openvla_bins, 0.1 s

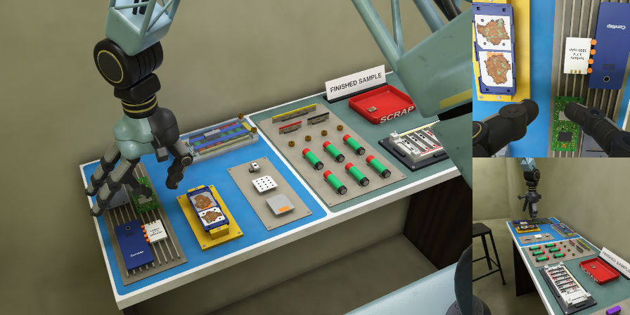R -154 53 910, 6 78 63, -91 30 -28, 29, tips 0 -27 175, 30 124 157, 0 25 178, -30 124 157. Base. Camera 670, -7 -78 -62

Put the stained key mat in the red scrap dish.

144 132 122 128 128 128 48 128 128 128 128 128 128 128 128 128 128 128 128 128 128 128
